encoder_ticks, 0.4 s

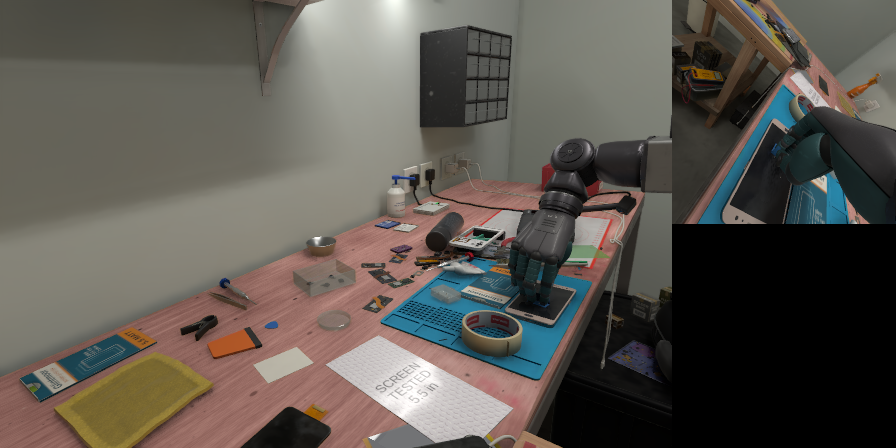R joints 7 86 21 38 -86 -97, 552 50 775, 7 0 -100, 7 100 1, 0, tips 17 49 117, 21 59 122, 4 64 123, -12 56 120, -28 58 107. Torso joints 511. Camera 403 728 1098, 63 -72 -29, -76 -65 -5
2130,3025,21,2477,1074,939,0,17,49,117,21,59,122,4,64,123,-12,56,120,-28,58,107,511

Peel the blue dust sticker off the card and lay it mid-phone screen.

2133,3021,22,2475,1075,935,0,17,53,115,21,56,121,4,62,122,-12,56,120,-28,58,107,510
